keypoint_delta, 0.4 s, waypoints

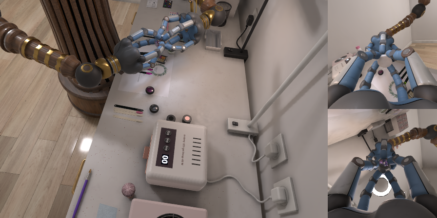R 14 525 630, 79 1 61, -22 -93 29, 29, tips 0 -24 178, 34 -1 180, 0 24 178, -17 1 174. L 39 521 652, -79 0 -62, -55 -45 70, 33, tips 0 28 179, 20 0 179, 1 -24 180, -36 -2 179. Camera 1442, 6 84 54, 100 -7 0

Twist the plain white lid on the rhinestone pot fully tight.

R500499498497486504503512496t500529481i450502467m501460471r533499476 L500500502507511490493491509t500466478i455501464m499547464r548501469
